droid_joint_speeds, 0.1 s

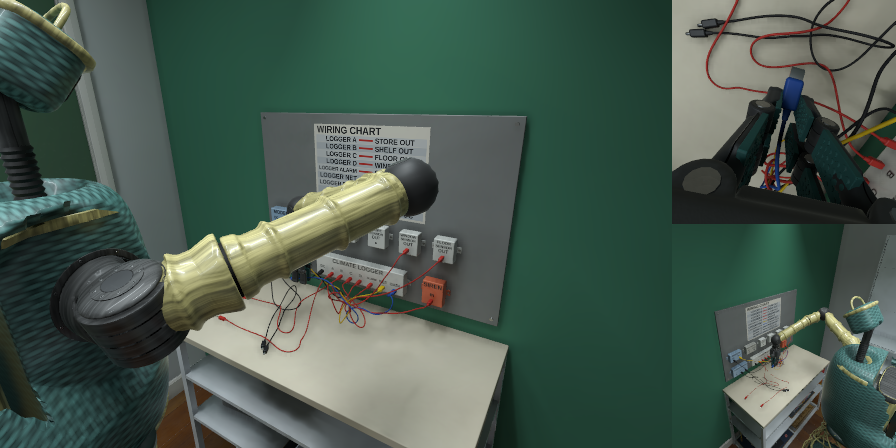R joints 108 32 64 108 -79 -67 -28, 689 -36 190, -1 6 -100, 99 16 0, 15. Torso joints 709. Camera -180 -747 766, 79 52 -34, 54 -84 -2

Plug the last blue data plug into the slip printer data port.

[0.12, -0.01, 0.02, -0.06, 0.07, 0.10, 1.39, 1.00, 0.001]
